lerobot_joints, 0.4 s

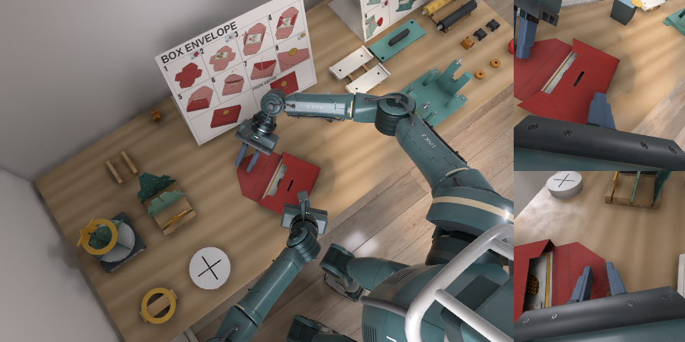R joints 58 43 -69 64 -64 65 -88, 552 -200 840, 6 71 -71, 100 1 9, 26. L joints 76 5 -107 103 -138 42 46, 351 -182 860, 21 -64 -74, -95 -30 -1, 0. Torso joints 398. Base. Camera 355 80 1871, 14 -26 -96, -88 -48 0
{"right_j1.pos": 58.2, "right_j2.pos": 42.8, "right_j3.pos": -69.4, "right_j4.pos": 64.2, "right_j5.pos": -64.2, "right_j6.pos": 65.0, "right_j7.pos": -88.4, "right_grip.pos": 24, "left_j1.pos": 75.8, "left_j2.pos": 5.1, "left_j3.pos": -106.8, "left_j4.pos": 102.8, "left_j5.pos": -138.4, "left_j6.pos": 42.3, "left_j7.pos": 45.9, "left_grip.pos": 0, "t1.pos": 397.8, "forward.pos": 0.0, "left.pos": 0.0, "turn_left.pos": 0.0}

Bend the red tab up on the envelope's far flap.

{"right_j1.pos": 58.3, "right_j2.pos": 42.7, "right_j3.pos": -69.7, "right_j4.pos": 63.8, "right_j5.pos": -63.6, "right_j6.pos": 66.6, "right_j7.pos": -87.4, "right_grip.pos": 24, "left_j1.pos": 75.3, "left_j2.pos": 4.5, "left_j3.pos": -107.7, "left_j4.pos": 101.5, "left_j5.pos": -137.8, "left_j6.pos": 42.4, "left_j7.pos": 45.6, "left_grip.pos": 0, "t1.pos": 396.9, "forward.pos": 0.0, "left.pos": -0.1, "turn_left.pos": 0.0}
